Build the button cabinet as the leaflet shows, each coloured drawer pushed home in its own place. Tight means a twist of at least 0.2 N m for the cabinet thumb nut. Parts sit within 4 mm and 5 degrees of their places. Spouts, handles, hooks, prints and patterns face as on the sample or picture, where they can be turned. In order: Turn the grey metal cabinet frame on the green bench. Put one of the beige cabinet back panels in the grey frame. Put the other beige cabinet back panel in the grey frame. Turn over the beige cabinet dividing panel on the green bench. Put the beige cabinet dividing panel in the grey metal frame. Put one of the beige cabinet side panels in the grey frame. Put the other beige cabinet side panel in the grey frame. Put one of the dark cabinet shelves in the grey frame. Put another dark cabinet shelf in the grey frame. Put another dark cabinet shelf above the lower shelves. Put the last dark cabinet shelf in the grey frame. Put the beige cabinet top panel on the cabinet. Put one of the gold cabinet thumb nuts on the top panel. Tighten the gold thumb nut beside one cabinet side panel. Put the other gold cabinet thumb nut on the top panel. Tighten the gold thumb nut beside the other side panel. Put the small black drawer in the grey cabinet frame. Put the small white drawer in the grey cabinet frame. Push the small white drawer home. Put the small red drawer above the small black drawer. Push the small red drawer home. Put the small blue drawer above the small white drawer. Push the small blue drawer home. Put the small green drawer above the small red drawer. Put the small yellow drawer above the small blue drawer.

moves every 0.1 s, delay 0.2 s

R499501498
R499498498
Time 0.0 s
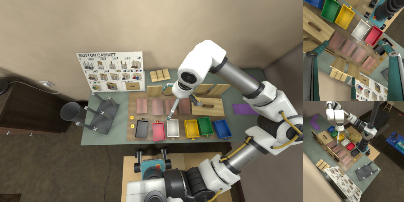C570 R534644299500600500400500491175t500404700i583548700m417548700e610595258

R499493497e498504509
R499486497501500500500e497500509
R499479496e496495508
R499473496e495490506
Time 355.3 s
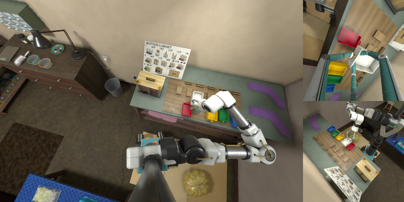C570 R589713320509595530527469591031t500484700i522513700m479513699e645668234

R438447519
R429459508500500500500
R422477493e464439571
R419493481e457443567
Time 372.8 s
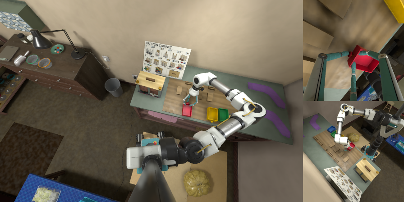C570 R586749335494595470481469407036t500476700i521512700m479512699e635650282

Rt500508499
Rt500510498m500498500
Rt500510498i500498499m500496500
Rt500511497i500496499m500494500
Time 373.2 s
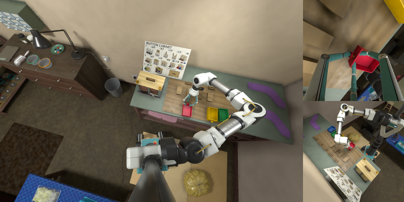C570 R586749335494595470481469407033t500482700i521514700m479514699e635650282

Rt500512497i500493499m501492500
Rt500513496i500490499m501490499
hold
hold
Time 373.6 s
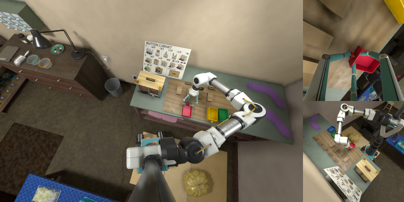C570 R586749335494595470481469407032t500484700i521515699m479514700e635650282

R499492498
R498484498500499500500
R492471497502495501500
R483464495503490503500
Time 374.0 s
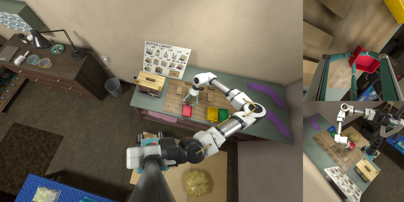C570 R586748335494595470481469407031t500484700i521514699m479514700e635650282

R465469493505479505500
R448479489507468507500e489489520
R436488487509460508500
R430492486510456508500
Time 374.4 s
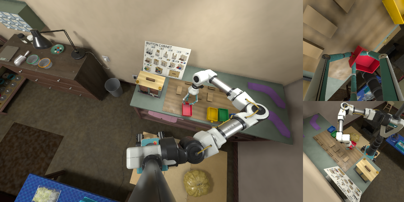C570 R579739334495596473495473404031t500484700i521514699m479514700e636648281

R429494485510454508500
R428495485510454507500e472491541
R428495485509454506500e465490545
R428495485509454504500e460489548
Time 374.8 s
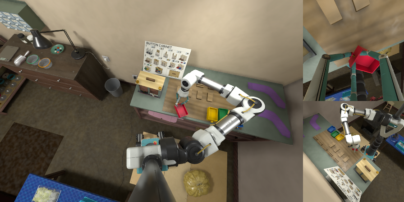C570 R558736331498598482543485411031t500484700i521514699m479514700e631645289

R428495484509454503500e454489549
R428496484509453502500e449487549
R428496484509453501500
R428495485508453500500
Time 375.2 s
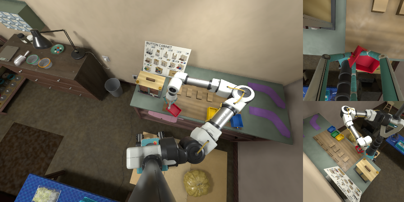C570 R536734327501600492582495443031t500484700i521514700m479514700e620641303

R428496485508453499500
R428496485507453497500e424490540
R429496485507454496500
R430496487507454495500
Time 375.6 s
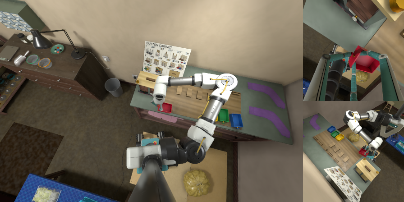C570 R514733324503600502600497491031t500484700i521514700m478514700e600636318

R434496489507454494500
R438496493507454493500
R444497498506454492500e434496509
R450498505506454490500e442495505
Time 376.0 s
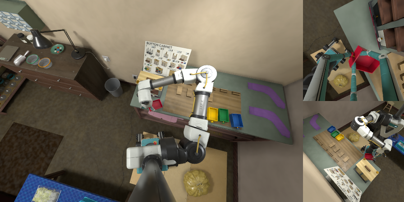C570 R493732321506599511591490540031t500484700i521514700m478514700e574632328

R458499513506454489500
R466500519505456489500
R476503523504463490500
R485505524503473492500
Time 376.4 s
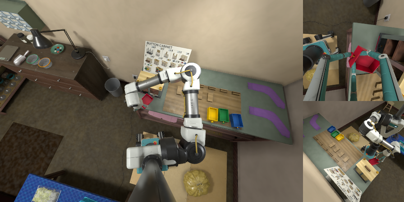C570 R479731324508597521558478578031t500484700i521514700m478514700e554629330

R493506519502484495500
R497506512502492498500
R499505505
hold
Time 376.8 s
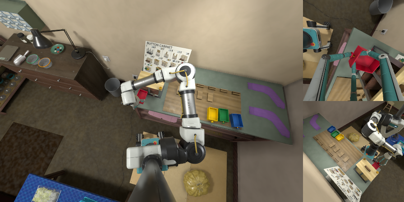C570 R474732332509596526532472591032t500484700i521514700m478514700e548629330

hold
hold
hold
hold
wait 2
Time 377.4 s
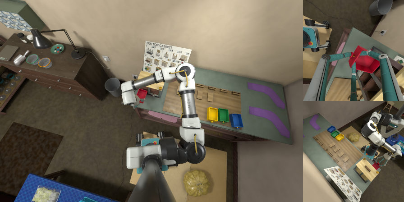C570 R474733333509596527530471591032t500484700i521514700m478514700e548630331

hold
R500501500500500499500
R501502502500500498500
R502502505
R502502508
R503501510
R503501511
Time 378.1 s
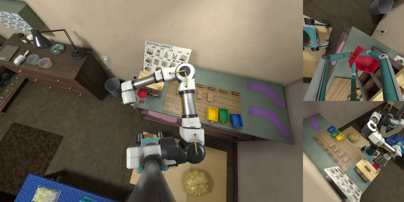C570 R475734334510596527530471591032t500484700i521514700m478514700e547630331

R503500509
R502500507
hold
hold
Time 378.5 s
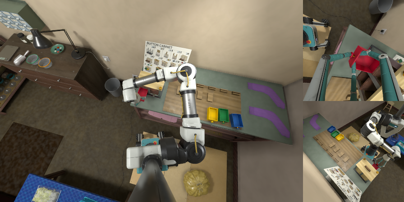C570 R476734338510596527530471591032t500484700i521514700m478514700e549631331

hold
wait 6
R501501504
R503502510
R506502520
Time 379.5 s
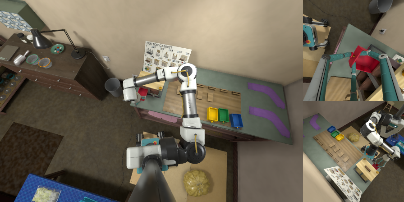C570 R476734339510596527530471591032t500484700i521514700m478514700e550631331

R509502528
R511501534
R511501535
R510501530
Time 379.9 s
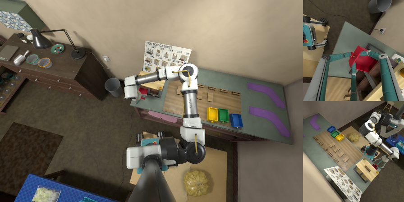C570 R478734344510596527530471591032t500484700i521514700m478514700e553631331

R508501523501500499500
R505501516
R503501510
hold
